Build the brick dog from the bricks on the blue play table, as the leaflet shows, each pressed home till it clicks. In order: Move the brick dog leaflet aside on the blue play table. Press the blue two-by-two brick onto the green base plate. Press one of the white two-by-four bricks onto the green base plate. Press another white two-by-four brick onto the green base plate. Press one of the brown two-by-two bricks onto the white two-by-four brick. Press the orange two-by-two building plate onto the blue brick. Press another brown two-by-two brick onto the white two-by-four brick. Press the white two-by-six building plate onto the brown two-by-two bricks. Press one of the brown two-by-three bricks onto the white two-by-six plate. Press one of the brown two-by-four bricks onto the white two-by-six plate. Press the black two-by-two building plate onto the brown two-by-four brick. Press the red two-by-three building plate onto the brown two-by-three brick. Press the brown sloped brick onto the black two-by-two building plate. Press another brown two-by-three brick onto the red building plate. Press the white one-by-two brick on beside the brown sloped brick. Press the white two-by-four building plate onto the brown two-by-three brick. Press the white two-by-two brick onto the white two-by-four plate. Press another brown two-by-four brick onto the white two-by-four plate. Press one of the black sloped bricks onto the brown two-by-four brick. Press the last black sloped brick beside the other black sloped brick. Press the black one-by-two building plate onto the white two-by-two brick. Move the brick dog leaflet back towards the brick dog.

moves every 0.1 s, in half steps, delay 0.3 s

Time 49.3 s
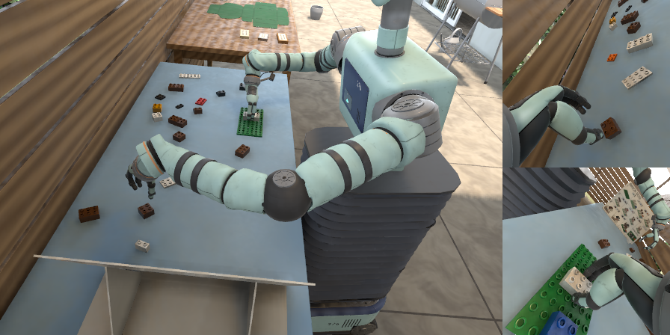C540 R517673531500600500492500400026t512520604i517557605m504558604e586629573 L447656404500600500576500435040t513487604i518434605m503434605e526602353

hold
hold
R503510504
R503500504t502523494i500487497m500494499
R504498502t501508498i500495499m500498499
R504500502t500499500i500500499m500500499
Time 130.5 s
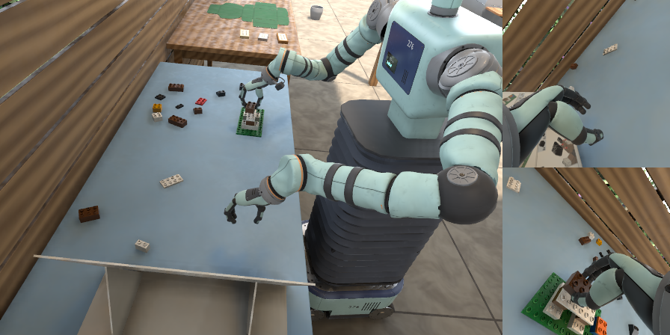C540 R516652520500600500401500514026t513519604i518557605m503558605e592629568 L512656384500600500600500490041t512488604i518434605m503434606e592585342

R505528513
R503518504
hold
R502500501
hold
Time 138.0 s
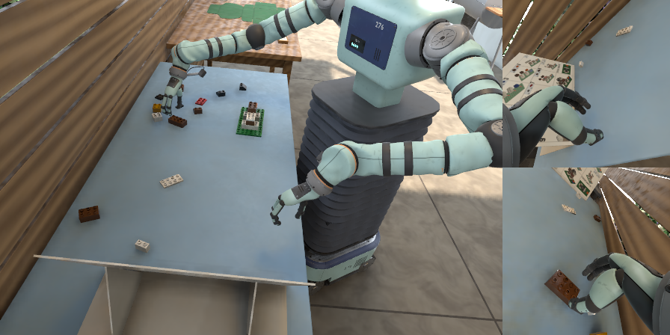C540 R445664518500600500455500411045t512510604i518568605m503569605e518610572 L539655387500600500596500529041t512488604i518434605m503434606e629585377

hold
hold
hold
hold
R504506500
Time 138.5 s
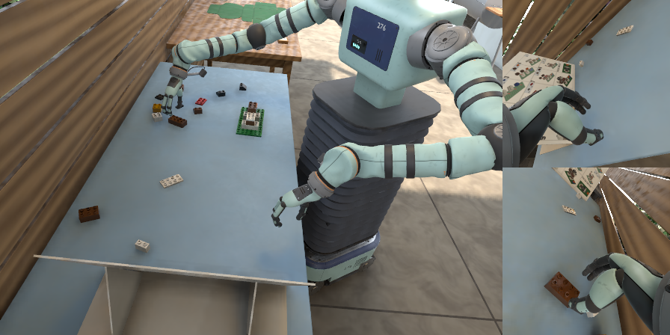C540 R445664517500600500455500411045t512510604i518568605m503569605e518610572 L539655387500600500596500529041t512488604i518434605m503434606e629585377

R506516501
R506524501
R504530502
R504528502
R504522500t500503500i500497500m500498500
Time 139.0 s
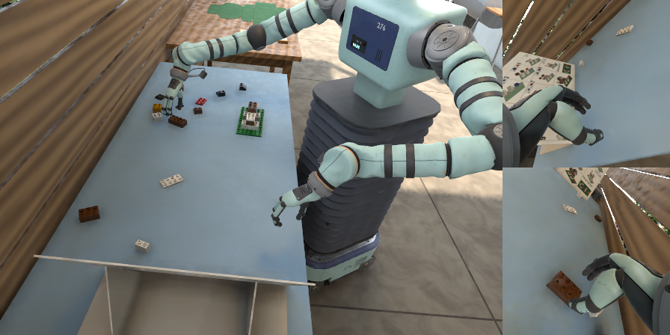C540 R446666517500600500455500411045t512510604i518568605m503569605e519611571 L539656387500600500596500529041t512488604i518434605m503434606e629585377

R504514502t500505500i500495500m500496500
R502508501t500505500m500496500
Rt500505500i500495500m500495500
R502498501t500504500i500496500m500496500
Rt500504500i500496500m500496500
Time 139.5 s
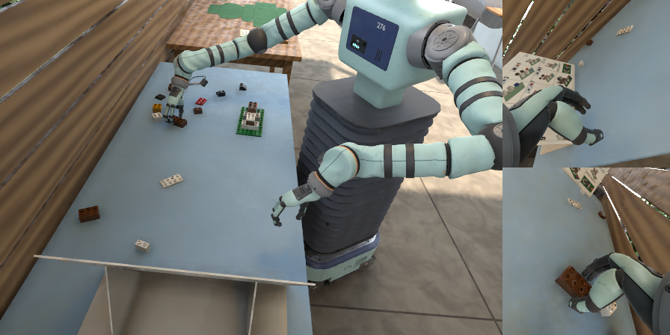C540 R447673517500600500455500411040t512513604i518565605m503566605e519613568 L539656387500600500596500529041t512488604i518434605m503434606e629585377

Rt500504500i500496500m500496500
Ri500496500m500496500
Rt500499500i500501500m500496500
R502494501t500501500i500499500m500501500
R502484501t501511498i500494499m501498500
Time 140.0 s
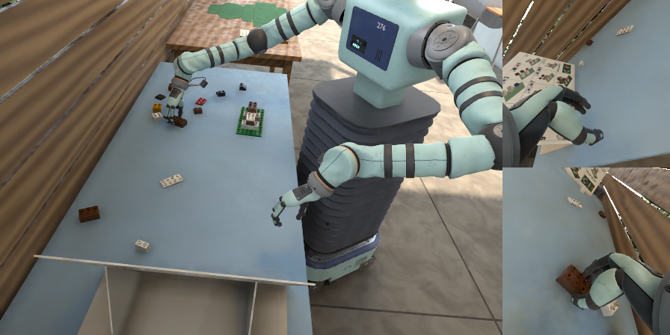C540 R446674517500600500455500411030t512518604i518560605m503560605e519613568 L539656387500600500596500529041t512488604i518434605m503434606e629585377

R506472501500502500500t502521494i500487497m501496498
R524462500500506500500t503526491i499484495m501492497
R544460501500510500500t502524492i499484495
R561466502500522500500t502524492i499482494m500490497
R571472500500532500500
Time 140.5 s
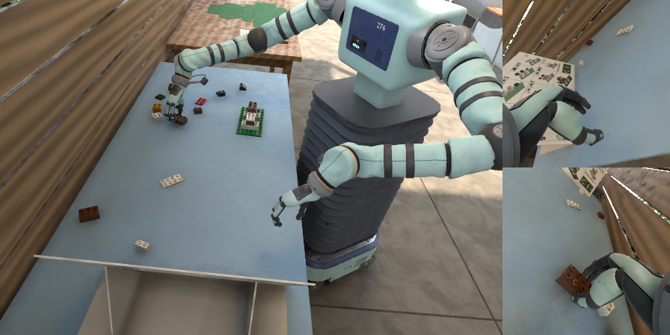C540 R448669517500600500453500412026t513520604i518559605m504560605e520613573 L539656387500600500596500529041t512488604i518434605m503434606e629585377

R572476499498536499500
R570478498498536499500i499483495
R570480498498536499500
R568480497499538497500
R567480499501538498500
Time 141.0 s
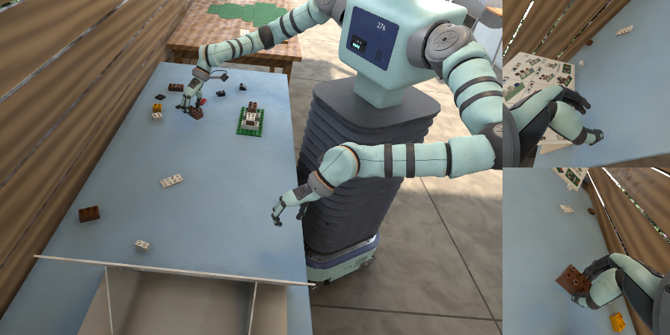C540 R466662517499600500430500429026t513520604i518558605m504559605e530616590 L539655387500600500596500529041t512488604i518434605m503434606e629585377

R567480499500538500500
R569480500500538500500
R569480500501536498500e539540479
R567480499501536498500
R568480497501538498500
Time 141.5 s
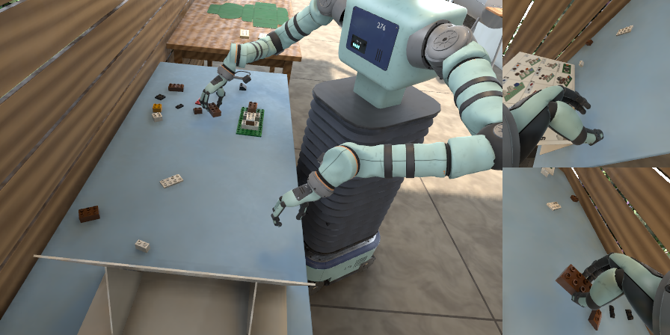C540 R485657517499600500409499458026t513520604i517558605m504559605e540624592 L539656387500600500596500529041t512488604i518434605m503434606e629585377

R568482497501538498500
R570486498501536498500
R572492499503534499500
R572500499503532499500
R561516498503520499500
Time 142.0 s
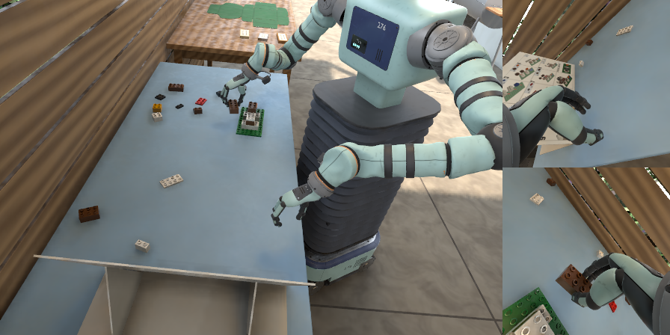C540 R503652517500600499400500492026t513520604i517558605m504559605e555636583 L539656387500600500596500529041t512488604i518434605m503434606e629585377

R545530499503508499500e529506505
R524532500
R508524502
R501512503
R500502500498500499500
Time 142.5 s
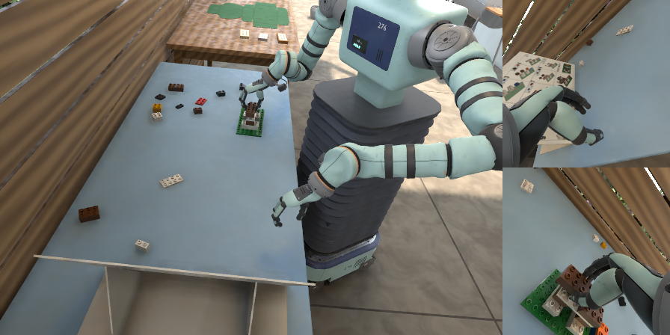C540 R517657516499600500400499508026t513520604i517558605m504559605e567641579 L539656386500600500596500529041t512488604i518434605m503434606e629585377

hold
hold
hold
R502498505500502500500
R502500510
R500500509
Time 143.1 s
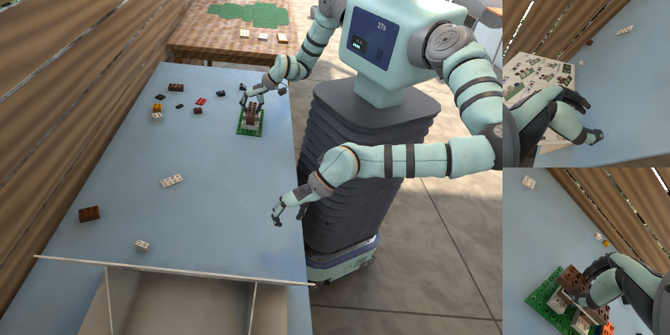C540 R516659516500600500400500508026t513520604i517558605m504559605e567641580 L539656386500600500596500529041t512488604i518434605m503434606e629585377

R501502507
R502504505
R501502503
R501502503
R502502501
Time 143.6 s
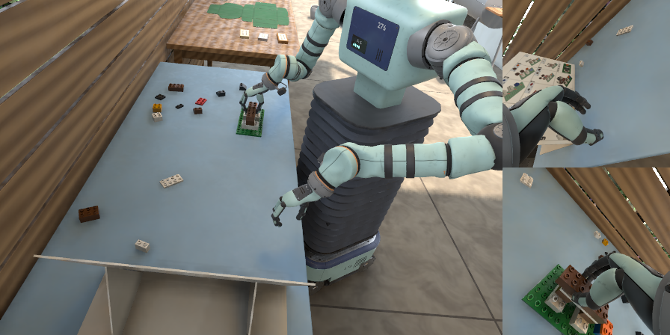C540 R517660518500600500400500509026t513520604i517558605m504559605e567641581 L539656386500600500596500529041t512488604i518434605m503434606e629585377

hold
hold
hold
R501504503t503527490i500481494
R501508503t503528490
R502512501
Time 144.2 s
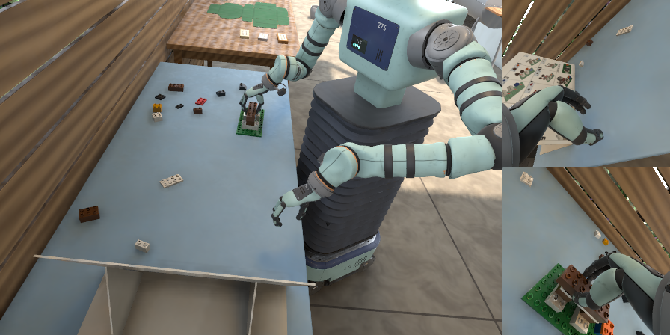C540 R516660518500600500400500509026t512520604i517558605m504559605e567640581 L539656387500600500596500529041t512488604i518434605m503434606e629585377

R502516501m500490497
R501518503
R501520503
R500520500
hold
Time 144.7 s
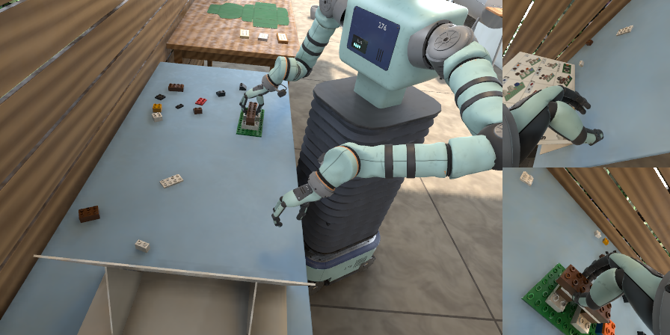C540 R517661518499600500400499509026t512520604i518558605m504559605e567640582 L539656386500600500596500529041t512488604i518434605m503434606e629585377

R501520503
hold
hold
R501508503e495498502
R501498503t503522493i499486496m500493498e496500498
R501498503t501508498i500495499m500497499e499500497
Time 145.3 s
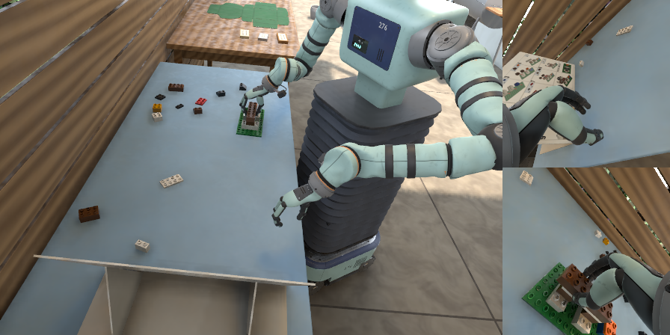C540 R517662518499600500400499509026t512520604i518558605m503559604e567640582 L539656386500600500596500529041t512488604i518434605m503434606e629585377

Rt500499500i500501500m500500499e500498500
Rt500499500m500501500
Rt500499500i500502500m500502500
Rt500498500i500502500m500502500
Rt500494500i500506500m500506500
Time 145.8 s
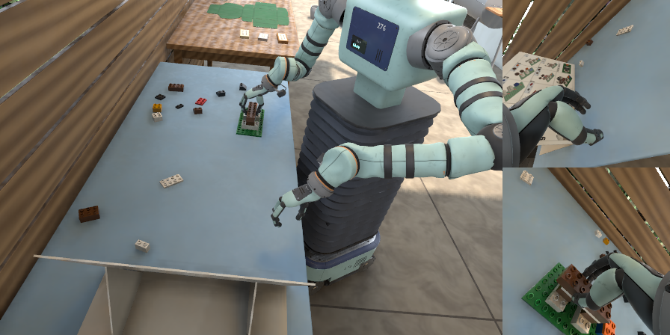C540 R516661518500600500400500509029t512518604i518559605m503560604e567640582 L539656386500600500596500529041t512488604i518434605m503434606e629585377

Rt500493500i500507500m500507500
Rt500495500i500504500m500505501
Rt501498500m500501501
R502496501
R500488500m500499500
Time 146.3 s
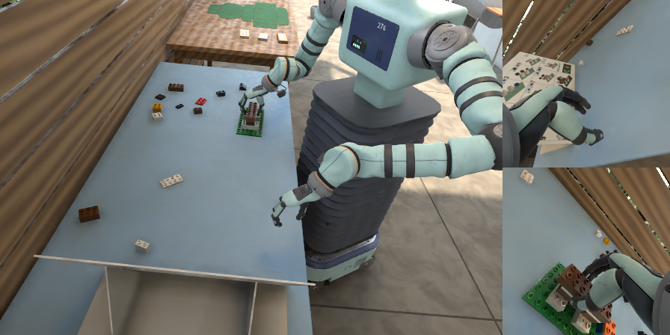C540 R517661518500600500400500509042t512512604i518566605m503567605e567640582 L539656386500600500596500529041t512488604i518434605m503434606e629585377

R499478502
R496468505
R487462509500502500500
R464464520500506500500e481500484
R442468528498508499500e466494493
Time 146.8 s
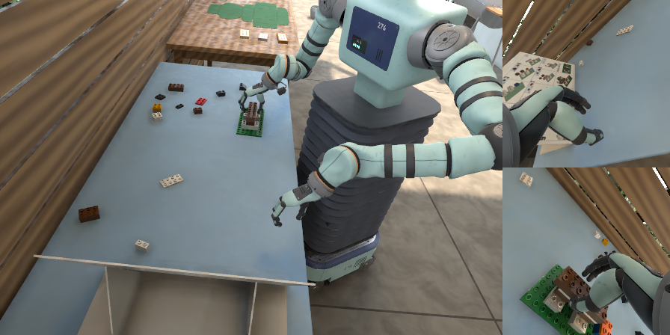C540 R516657518500600500400500509042t513512604i518566605m503566605e567641580 L539656386500600500596500529041t512488604i518434605m503434606e629585377

R427472536498510499500e460490496
R421476540500512500500e454488498
R423478541500512500500e453486500
R428478539498510499500e456484504
R442480532500508500500e462482506
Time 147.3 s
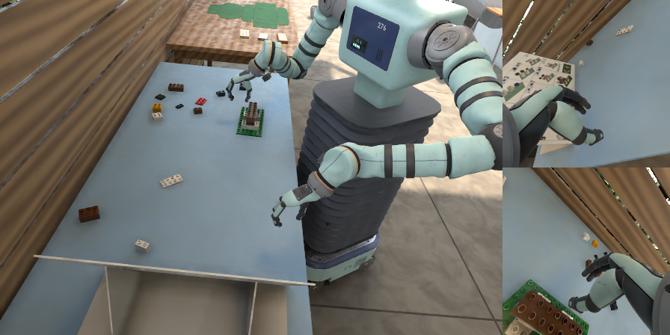C540 R500650526501600499401501517042t513512604i518566605m503566605e559639577 L539656387500600500596500529041t512488604i518434605m503434606e629585377

R455484525499506502500
R470490517
R483494512
R493496506
R499496502
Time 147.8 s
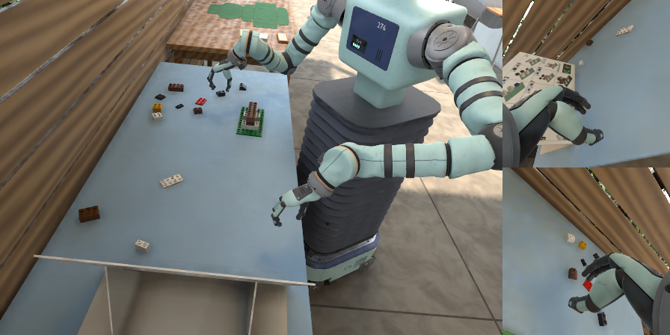C540 R485646533502600498403502523042t513512604i518566605m503566605e550635579 L539656387500600500596500529041t512488604i518434605m503434606e629585377

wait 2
R502498501
Rt500498501i500504501m500497498
Rt500491501i498511501m501483490
Rt500484500i497517500m501472473
Rt500481498i496516498m502475465
Rt500485498i497513498m501486471
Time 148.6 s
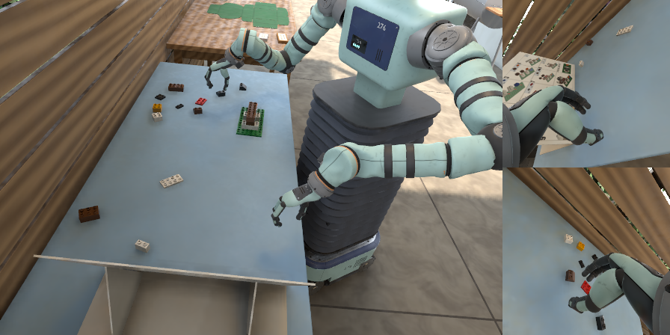C540 R484645533502600498403502523043t513511605i518568606m503564604e549635579 L539656387500600500596500529041t512488604i518434605m503434606e629585377

Rm501497482
Ri499504499m500499492
Rm500500495
hold
R502496501 L502494501
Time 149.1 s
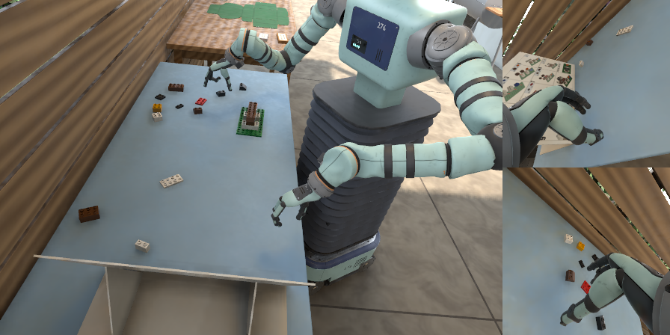C540 R484645533502600498403502523061t513490603i513589604m505537566e549635579 L539656387500600500596500529041t512488604i518434605m503434606e629585377

Re494512488 Le499504497
R501496503e491524482 Le499508493
R501496503e490534475 L501496503e500510491
Re487540467 Le500510491
Re486546460 Le501512489
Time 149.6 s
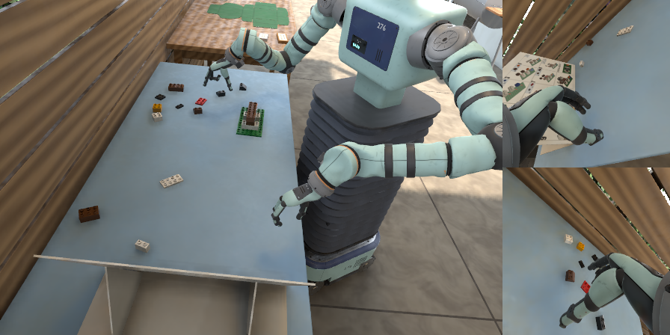C540 R484645533502600498403502523061t513489603i513589604m505537562e549638578 L539655387500600500596500529041t512488604i518434605m503434606e629585377

Re486550451 Le501514489
Re485550442 Le500514491
Re486548436 L502496501e500512491
R502498501e489542435 Le499512493
Re494532433 L501498503e498512495
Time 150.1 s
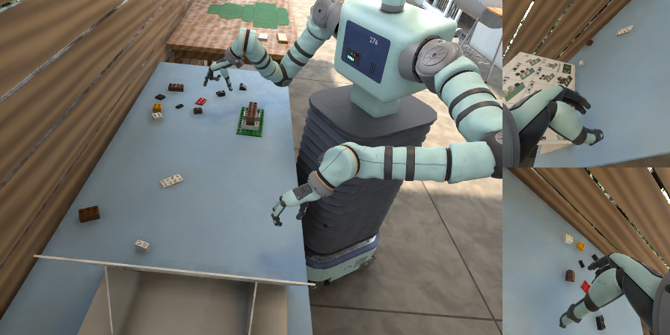C540 R484645533502600498403502523061t513489603i513589604m505537562e546651566 L539655387500600500596500529041t512488604i518434605m503434606e630589374

R502498501e499522437 Le497508496
Re499512460 L502498501
hold
hold
hold
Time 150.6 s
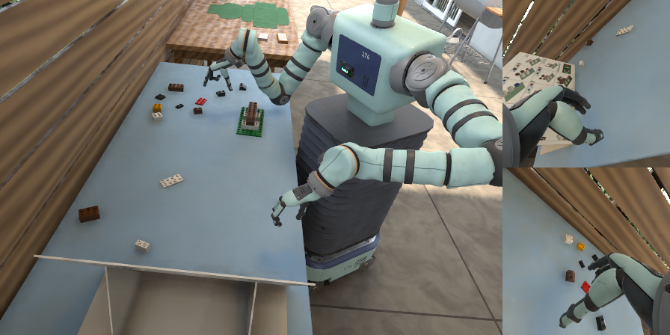C540 R484645533502600498403502523061t513489603i513589604m505537562e546659550 L539656387500600500596500529041t512488604i518434605m503434606e630591372

hold
hold
R491492505t500505501i500491500
R479488512500502500500t500509500i500485492
R458492524500504500500t500512496i500484489
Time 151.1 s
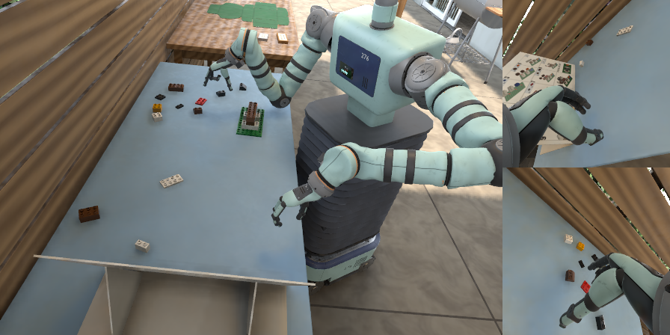C540 R484645533502600498403502523061t513489603i513589604m505537562e546659550 L539655386500600500596500529041t512488604i518434605m503434606e630591372

R434498537500506500500t500513489i500488487
R417506545498510499500t500512487i500497494
R410510550498512499500t500510490i500496497
R408512549498512499500t500501500
R408512549497514501500t500506501i501491497m500500498
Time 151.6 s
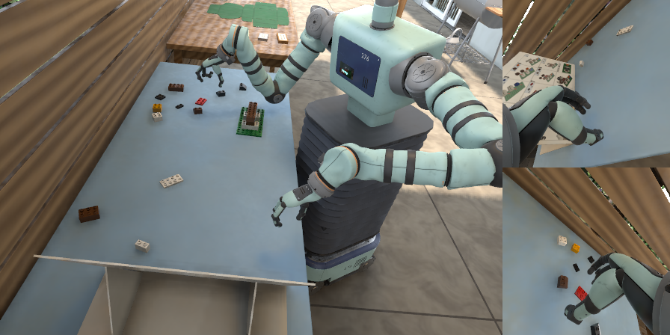C540 R472645539503600498404503527036t513504598i513570593m505537562e535654559 L539656386500600500596500529041t512488604i518434605m503434606e630591372

R408514549496514503500t500502499i500499500m500500501
R411518548499512502500t500506497i501495499m500500499
R413526547499512502500t500496498i500503501m500500501
R414534545496514503500t500500498i500501500
R423546541498512504500t500499499i499503501
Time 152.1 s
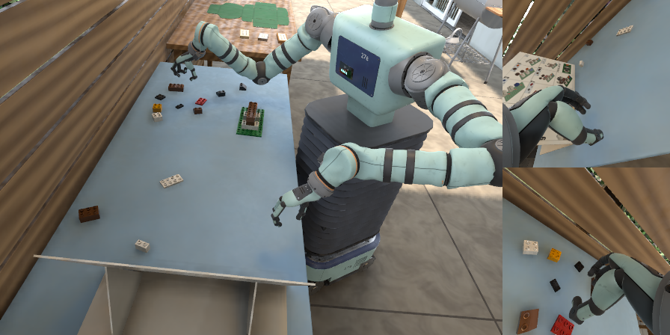C540 R446649551505600496408506539025t513513593i513564591m505537562e522641572 L539656386500600500596500529041t512488604i518434605m503434606e630591372

R434554535499510502500t500501499
R457556526
R477552516500502504500
R489540508
R498524504
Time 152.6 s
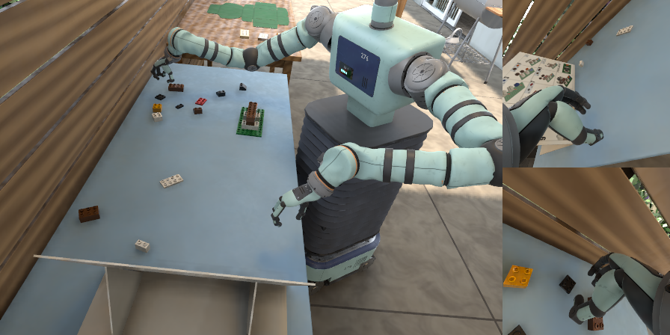C540 R425662561506600494413508548027t513512591i513566591m505537562e513631572 L539656387500600500596500529041t512488604i518434605m503434606e630591372

R502510501
hold
hold
hold
hold
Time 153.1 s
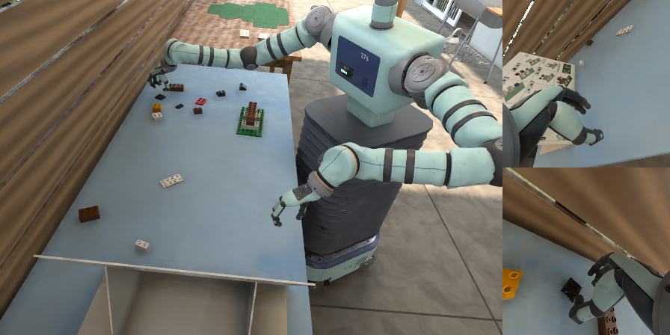C540 R422670563504600494413506549027t513512590i513566592m505537562e514631572 L539655387500600500596500529041t512488604i518434605m503434606e630591372

R503506499
R504516497
R504524497
R504526497
R503524499
R502520501t500502500i500497500
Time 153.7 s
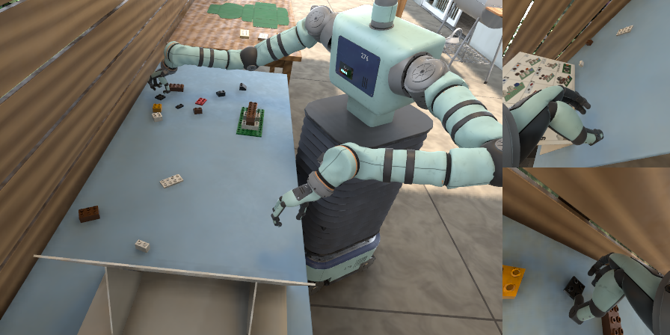C540 R422675562504600494413506549027t513512590i513566592m505537562e514632571 L539656387500600500596500529041t512488604i518434605m503434606e630591372

R503514499t501505500i501495500
R503508499
Rt500503500i500495500
Rt500502500i500496501
Ri500496501
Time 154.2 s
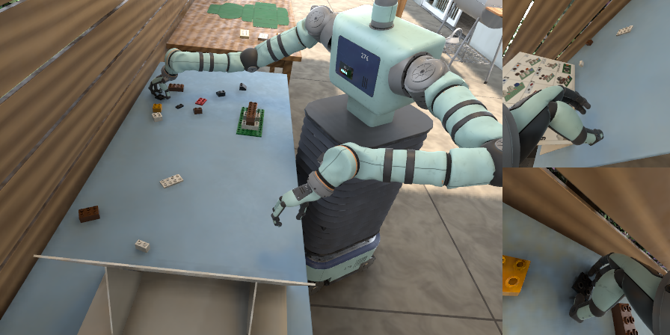C540 R422679562503600494413506549022t514516590i514563591m505537562e514632571 L539655387500600500596500529041t512488604i518434605m503434606e630591372

Rt499496500i500496501
Rt500499500i500500501
Rt500502499i500499500m500500499
Rt501506499i501497499m500500497
Rt501507499i501495499
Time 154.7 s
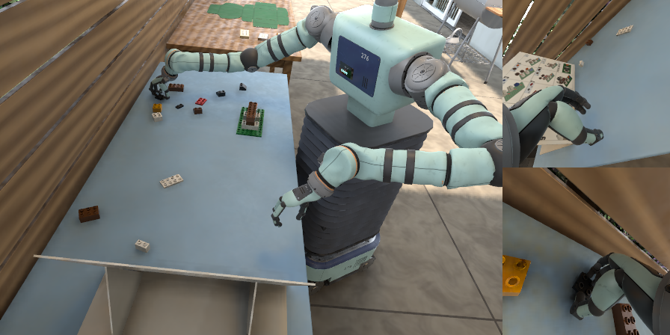C540 R422679562503600494413505549020t513515591i514558591m505537562e514632570 L539656387500600500596500529041t512488604i518434605m503434606e630591372

R504500500m500500497
Rt500506499i500494499m500500497
hold
Rm500500497
Ri501494499
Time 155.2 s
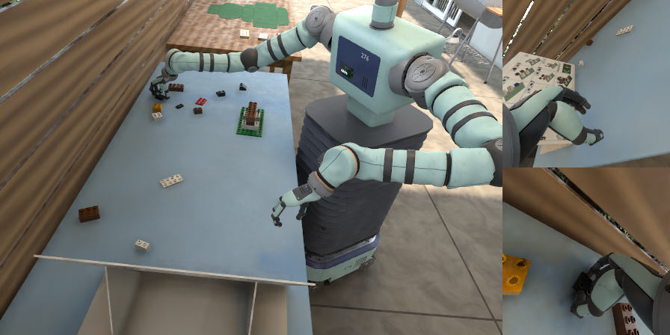C540 R422679562503600494413506549017t514519590i514558590m505537559e514633571 L539656386500600500596500529041t512488604i518434605m503434606e630591372

hold
Rm500500498
R502498501
R502488501
R504474502m500501498
R510448498e499494511
R522428491e504498515
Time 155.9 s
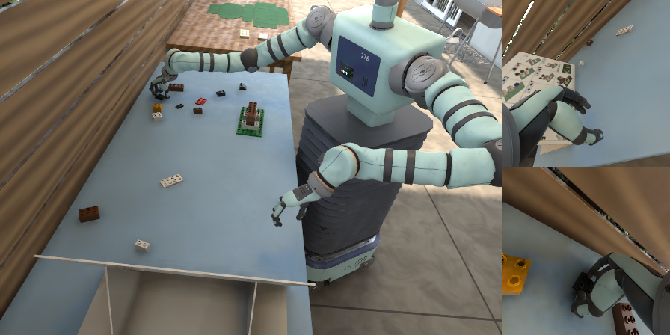C540 R422678562504600494413506549016t514519591i514558591m505537554e514633571 L539656386500600500596500529041t512488604i518434605m503434606e630591372

R543424480498496499500
R564432473496490498500
R578444466496488498500
R584456463496488498500
R588466460495488497500
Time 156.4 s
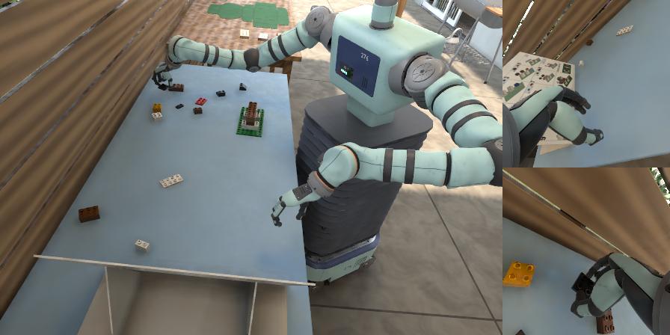C540 R431662558503600493411506545017t514519591i514558591m505538553e519636575 L539656387500600500596500529041t512488604i518434605m503434606e630591372

R590474459495488497500
R592480460496486498500
R593482458497486496500
R593484458495488496500e540536468
R591486457495488496500
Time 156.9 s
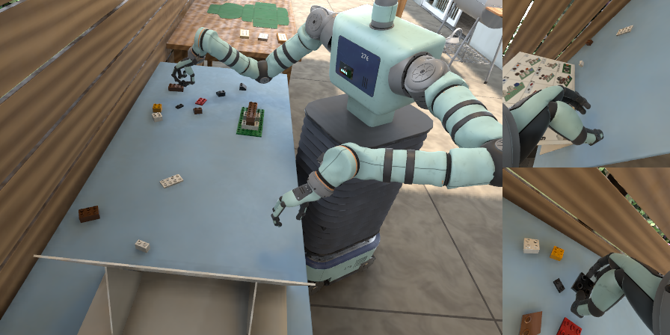C540 R455653547504599490406507534017t514519591i514558591m505538553e531648574 L539656386500600500596500529041t512488604i518434605m503434606e630591372

R588486460495488496500
R584488463497488496500
R573494468499492497500
R557500474499496497500
R536506484
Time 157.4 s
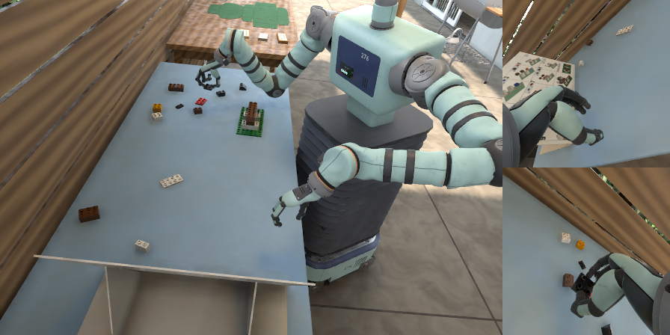C540 R479650536506599487403509523017t514519591i514558591m505538553e544658562 L539656386500600500596500529041t512488604i518434605m503434606e630591372

R520508492
R510506498
hold
hold
hold
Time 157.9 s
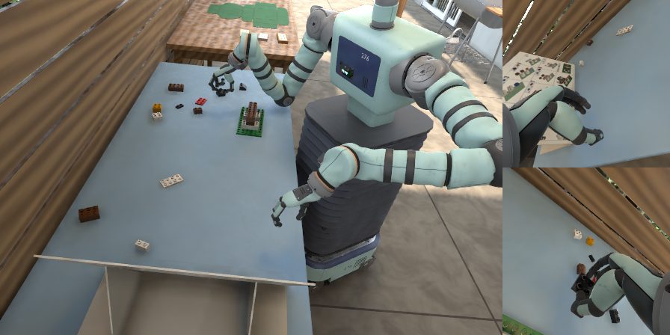C540 R488651532508599487403510521017t514519591i514558591m505538553e551661556 L539656386500600500596500529041t512488604i518434605m503434606e630591372

R499498502e497496516 L501498503
Re497490530
R501498503e502484538 L501498503e496500503
Re505476545 Le496498505
Re508468548 Le496496505
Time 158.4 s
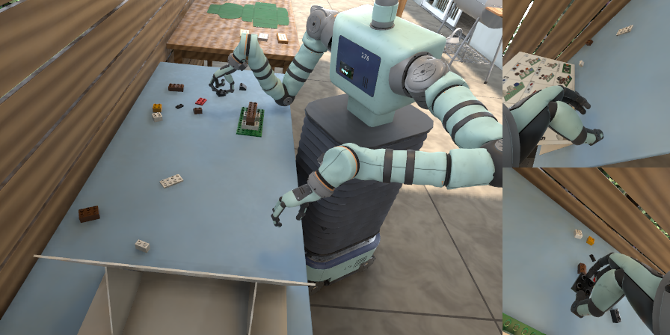C540 R488652532508599487403510521017t514519591i514558591m505538553e550660559 L539656386500600501596500529041t512488604i518434605m503434606e630591373

R502500501e512462550 L502500501e497494507
Re514456549 L502500501e496492509
Re516452545 Le495490511
Re517450539 Le495490511
Re517450535 Le496490513
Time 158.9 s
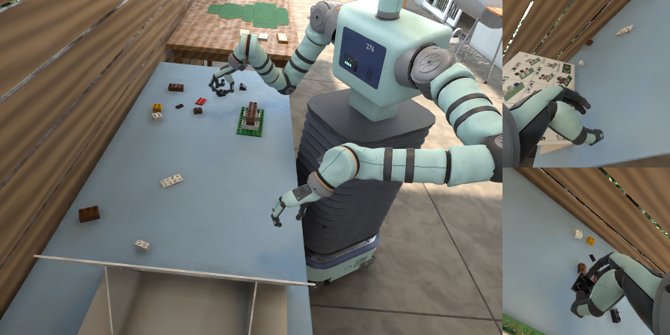C540 R488652532508599487403510521017t514519591i514558591m505538553e553651571 L539656386500600501596500529041t512488604i518434605m503434606e630588374

R501498503e515450529 Le496488513
Re515452525 Le496486513
Re515454520 L502498501e496488513
Re512454517 Le495486515
R502496501e511456514 Le496486513
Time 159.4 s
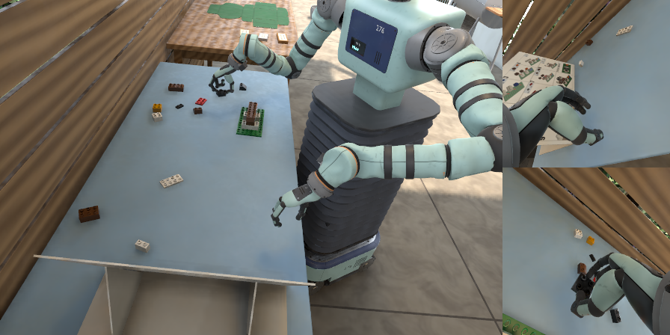C540 R488652532508599487403511521017t514519591i514558591m505538553e557638579 L539656386500600501596500529041t512488604i518434605m503434606e629585377

Re508462511 L501496503e496488513
Re506470510 Le498490510
R502496501e504476506 L502496501e497492507
Re505482504 Le497494505
L502494501
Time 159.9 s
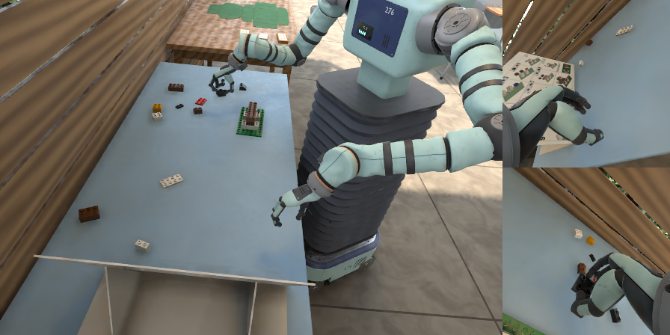C540 R488652532508599487403511521017t514519591i514558591m505538553e560627583 L539656387500600501596500529041t512488604i518434605m503434606e628581381

R501496503i501493497
hold
hold
R511494496
R522496491
